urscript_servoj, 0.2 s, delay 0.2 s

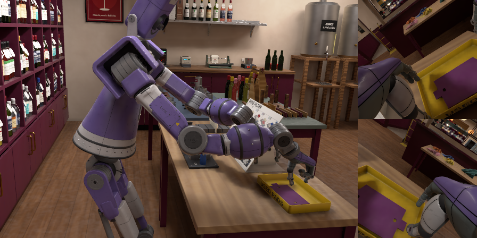R joints 56 16 -16 62 35 -60 -12, 644 -185 109, 6 10 -99, 95 29 8, 27, tips 15 18 124, 15 76 125, 7 43 74, -10 40 66. L joints 66 12 -66 80 10 -82 75, 569 6 113, 8 0 -100, -96 -25 -8, 78, tips 15 0 124, 24 -90 125, 6 -95 125, -10 -40 66. Torso joints 507. Base. Camera 219 -1343 618, -1 97 -25, 100 2 4
servoj([0.9756, 0.2771, -0.2805, 1.0888, 0.6139, -1.0410, -0.2059]) # right
rq_move(184) # right
set_thumb([0.015, 0.018, 0.124]) # right
set_index([0.015, 0.076, 0.125]) # right
set_middle([0.007, 0.043, 0.074]) # right
set_ring([-0.010, 0.040, 0.066]) # right
servoj([1.1456, 0.2028, -1.1552, 1.4028, 0.1792, -1.4302, 1.3007]) # left
rq_move(49) # left
set_thumb([0.015, 0.000, 0.124]) # left
set_index([0.024, -0.090, 0.125]) # left
set_middle([0.006, -0.095, 0.125]) # left
set_ring([-0.010, -0.040, 0.066]) # left
set_torso([0.507])
set_base([0.000, 0.000, 0.0000])

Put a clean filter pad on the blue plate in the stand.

servoj([0.9780, 0.3280, -0.2923, 1.2771, 0.6913, -1.2270, -0.2411]) # right
rq_move(183) # right
servoj([1.1711, 0.2713, -1.1792, 1.7218, 0.2167, -1.8530, 1.2778]) # left
rq_move(145) # left
set_thumb([0.015, -0.019, 0.124]) # left
set_index([0.023, -0.071, 0.125]) # left
set_middle([0.006, -0.076, 0.126]) # left
